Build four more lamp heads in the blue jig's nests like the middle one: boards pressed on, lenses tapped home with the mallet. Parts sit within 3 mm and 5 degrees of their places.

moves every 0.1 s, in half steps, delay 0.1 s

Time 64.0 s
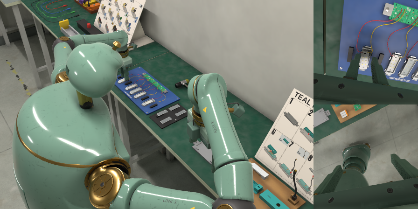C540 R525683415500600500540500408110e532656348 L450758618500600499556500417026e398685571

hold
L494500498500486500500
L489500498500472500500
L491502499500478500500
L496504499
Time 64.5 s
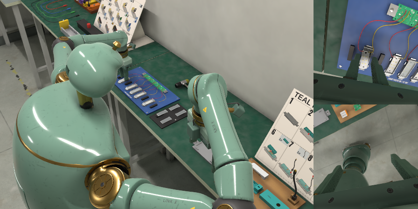C540 R525683415500600500540500408110e532656348 L449758618500600500564500423026e397685571

L498506499500498500500
L498506499
L498506499
hold
hold
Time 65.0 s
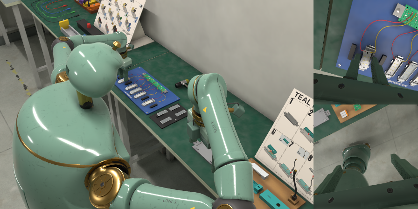C540 R525683415500600500540500408110e532656348 L448760618500600500567500426026e397685571

hold
L500500500500500500497
hold
L500500500500500500497
hold
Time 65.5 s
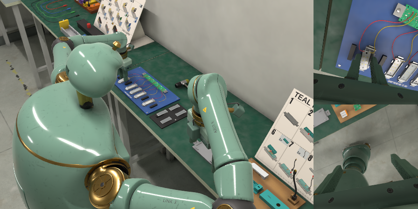C540 R525683415500600500540500408110e532656348 L448760617500600500567500426020e397685571

L500500500500500500497
hold
L500500500500500500497
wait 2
L500500500501500498496
L500500500501500498509
hold
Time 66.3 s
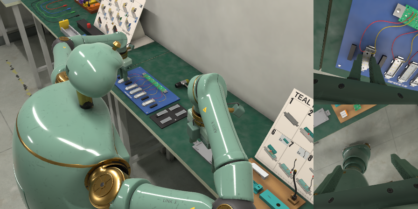C540 R525683415500600500540500408110e532656348 L449760618500600500567500426017e397685571

hold
hold
L498500499
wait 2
L500496500500500500506
L500490500
L499488502500502500500
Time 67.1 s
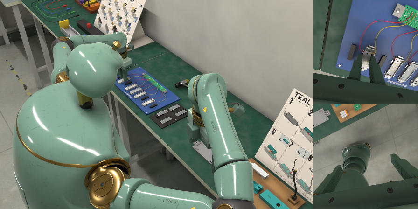C540 R525683416500600500540500408110e532656348 L448759618500600500567500426017e397685571

L497490505500504500500
L492496512500506500500
L491500518500510500500
L488500526502514501500
L487500527502514501500
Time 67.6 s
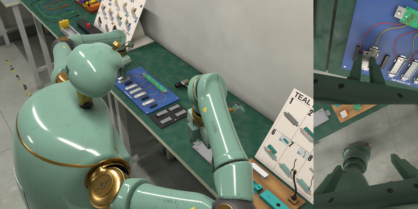C540 R525683415500600500540500408110e532656348 L447758621500600500562500422017e397685571

L487500523500512500500
L492502516500508500500
L495504511
L498506503502502501500
L499506502
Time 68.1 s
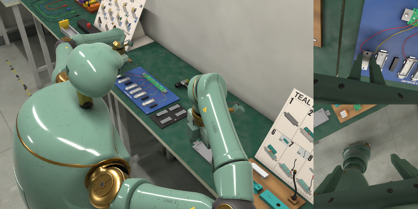C540 R525683415500600500540500408110e532656348 L445759625500600500556500417017e400686571

L500504500
hold
L499500497500500500510
L498500499500500500506
hold
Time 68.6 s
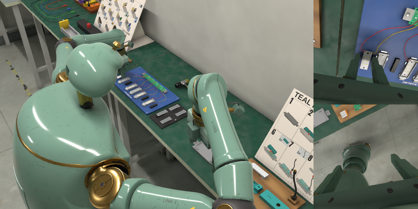C540 R525683415500600500540500408110e532656348 L445760625499600500556500417023e400687571

L500494500
L500490500
L498488499
L498488499
hold
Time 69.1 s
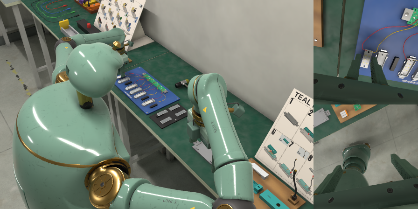C540 R525683415500600500540500408110e532656348 L445758625499600500556500417023e400686571

hold
hold
L500494500498500503500
L500488500494500508500
L501498498489500512500
L501512498490500515500
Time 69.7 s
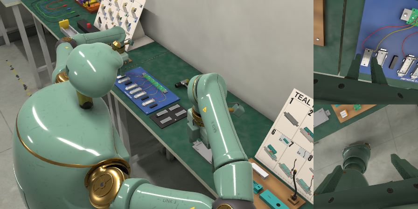C540 R525683415500600500540500408110e532656348 L445756625497600498556500417023e401686572

L501512498493500510500
hold
hold
hold
L501502498500504500500
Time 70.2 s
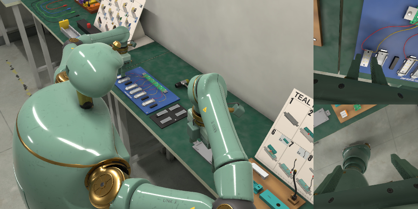C540 R525683415500600500540500408110e532656348 L445758625490599493556500417023e407688573

L501506498500508500500
L501506498500508500500
L501506498
hold
L500502500
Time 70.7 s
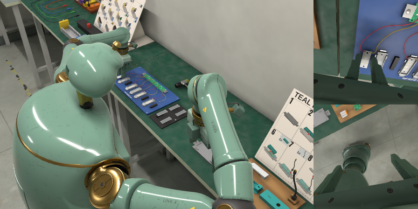C540 R525683415500600500540500408110e532656348 L445759625490599494552500415023e408689573

hold
hold
L498500499500500500491
hold
hold
hold
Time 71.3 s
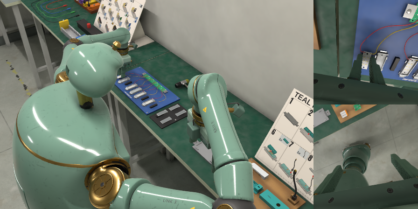C540 R525683415500600500540500408110e532656348 L445760625490599494552500414017e408689573

L500496500
L501490498
L504484493498498496500
L513486477494498487500
L520492466491496477500
L519498464491496477500
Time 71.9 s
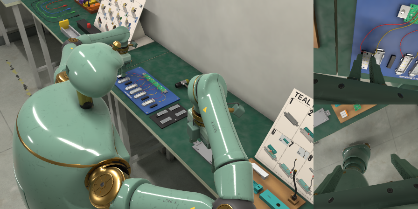C540 R525683416500600500540500408110e532656348 L447758622496600491553495415017e404687572

L515502474494498484500
L509502487496500492500
hold
hold
hold
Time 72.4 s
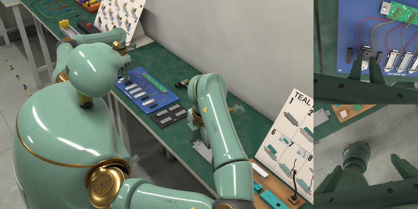C540 R525683415500600500540500408110e532656348 L450758618505599487553486416017e401687572

L498502499504500498500
L501506498
L501506498502498497500
L500504500
L497502501502500501500
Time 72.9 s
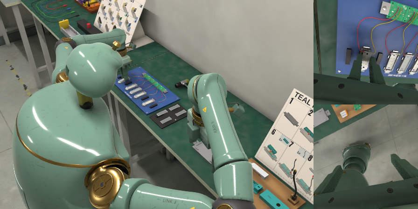C540 R525683415500600500540500408110e532656348 L450759617507599489553487416017e400686571

L496500502503500502500
L499500502508500506500
L499500502512498508500
L500500500515498510500
L499500497513498509500
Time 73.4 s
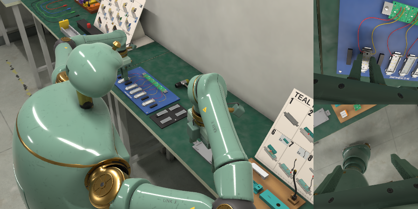C540 R525683415500600500540500408110e532656348 L450760618503600495554494416017e399686571

L499500497508498506500
L500500500503500502510
L500500500
hold
L499498497498500499500
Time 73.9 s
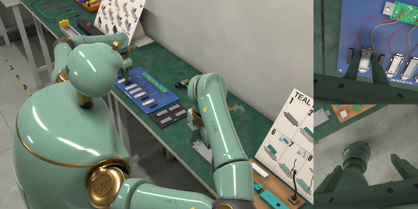C540 R525683416500600500540500408110e532656348 L450760618499600501555501416027e398686571

hold
L498496499498500499492
L498494499
L500490500500500500507
L500490500
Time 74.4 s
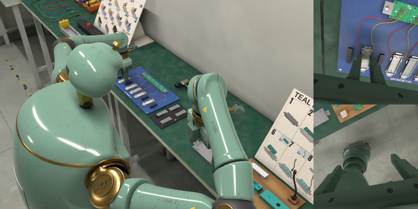C540 R525683415500600500540500408110e532656348 L450759617500600500555500416019e398686571

hold
hold
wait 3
L491502506500496500484
L482504512
L486508510500496500500
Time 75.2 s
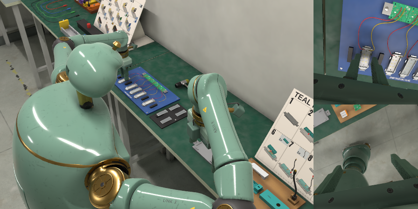C540 R525683415500600500540500408110e532656348 L449758618500600500556500417009e398685571

L495510504
L500512500
L498512499
L498514499
L498518499
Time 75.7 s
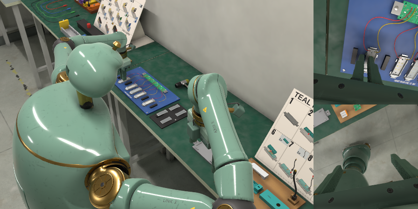C540 R525683415500600500540500408110e532656348 L448761619500600500557500418009e398686571

L498518499
L498516499
L498506499
L498496499
L499482497
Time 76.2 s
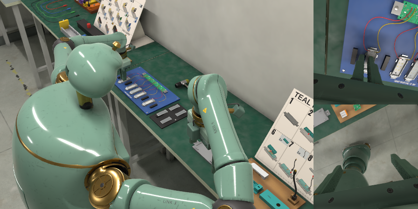C540 R525683415500600500540500408110e532656348 L448761619500600500557500418009e398686571

L503468492
L517466471
L534474446501500498517
L551484419
L562492402502500497500
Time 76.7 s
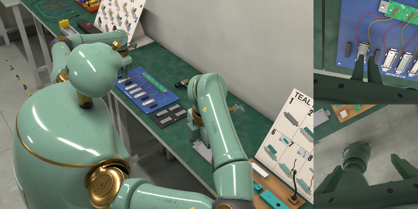C540 R525683416500600500540500408110e532656348 L453754612500600501557500418026e395684570

L568498394502502497500
L569500392501502496500
L570500391
L569500389501500496500
L569500389
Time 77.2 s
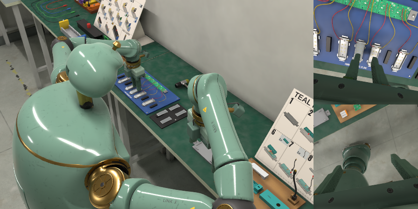C540 R525683415500600500540500408110e532656348 L471754584503600503556501417026e400686571

L569500392501502496500e557514512
L568498394501502496500
L565498399501502496500
L554500411
L544502431501500498500
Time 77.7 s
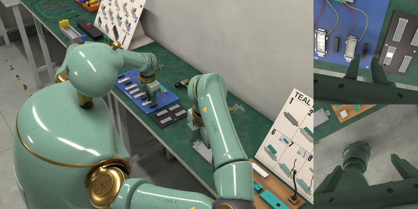C540 R525683415500600500540500408110e532656348 L488754557507600505555500417026e417691573

L527510456
L514516476
hold
hold
hold
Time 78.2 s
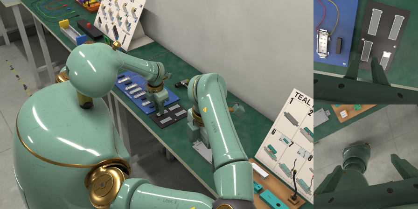C540 R525683415500600500540500408110e532656348 L493756549507600505556500417026e423693573

L498500499
L500502500
L502504504
L506508506
L504510505
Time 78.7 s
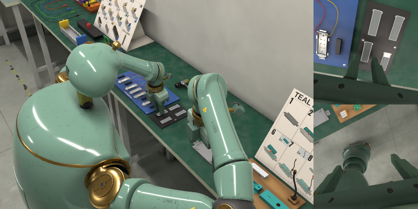C540 R525683415500600500540500408110e532656348 L494757549507600505556500417026e423693573

L501510503
L500510500
L501512498
L500510500
L498506499
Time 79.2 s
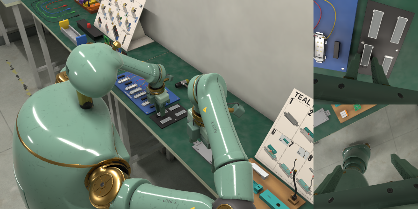C540 R525683415500600500540500408110e532656348 L494761550507600505556500417026e424695573

L498502499
hold
L500500500500500500489
hold
hold
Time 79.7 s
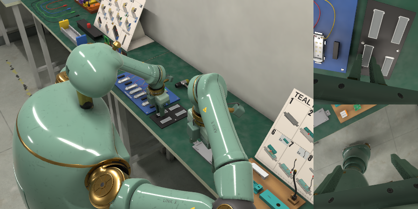C540 R525683415500600500540500408110e532656348 L494761550507600505556500417017e424695573

hold
L498496499
L497484501
L495472504
L484466521499500502500
L468468541498500503500
L451480563496502507500
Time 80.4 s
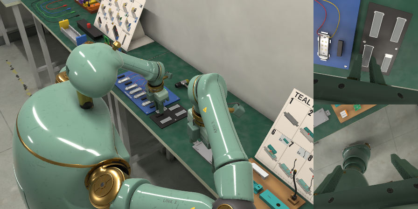C540 R525683415500600500540500408110e532656348 L492755552506600504555500417017e419691573

L440492576494502508500
L444504571496502507500
L456512555497500505500
L475520531
L488522514
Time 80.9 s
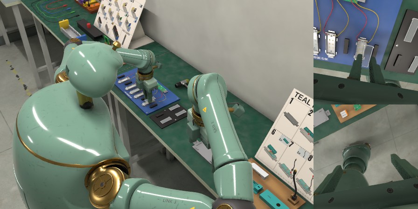C540 R525683415500600500540500408110e532656348 L479756569501600500555500416017e407689573

L498516503
hold
hold
hold
L502502501501502503500
L503504502499502504500
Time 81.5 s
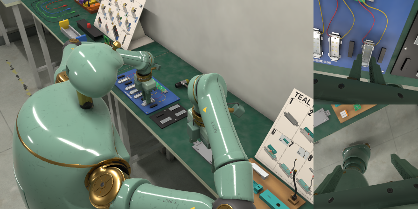C540 R525683415500600500540500408110e532656348 L479758570501600501555500416017e408689573

L502506501
L500504500
L498502499
L498502499
hold
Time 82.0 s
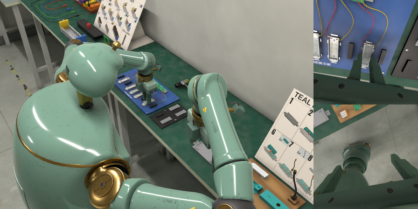C540 R525683415500600500540500408110e532656348 L479760570499600500554501416017e409690573

L500500500500500500504
hold
L500498500500500500504
L500494500
L500490500
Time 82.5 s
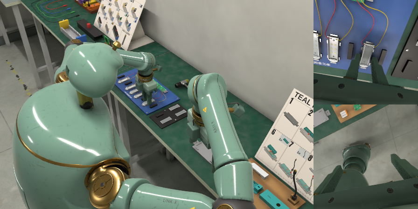C540 R525683415500600500540500408110e532656348 L479760570499600500554501416025e409690573

L501482498
L508474496
L534476484502498497500
L562484472503498495500
L588492462503498492500
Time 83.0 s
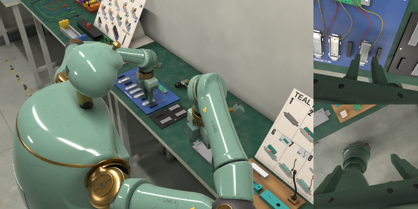C540 R525683415500600500540500408110e532656348 L484755568500600501555501416025e414690573

L600496458504500491500
L593498458506500492500e584512493
L575500466504498493500e568506492
L548508479
L523516491
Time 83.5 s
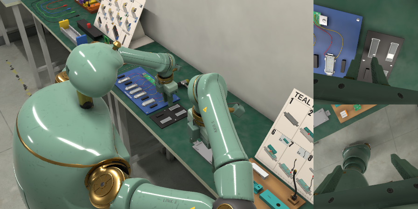C540 R525683415500600500540500408110e532656348 L506755559506600505556500417025e433694572

L507512497
hold
hold
L499508502501500498500
L499516504
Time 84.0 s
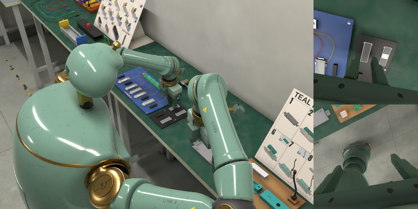C540 R525683415500600500540500408110e532656348 L508757558507600505556500417025e434695571

L501518503
L500512500
L498508499
L498506499
hold
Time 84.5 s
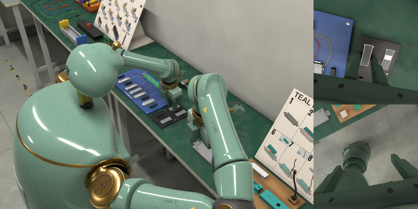C540 R525683415500600500540500408110e532656348 L508761558507600505556500417025e434696571

L500500500500500500490
hold
hold
hold
L498496499
L497484501
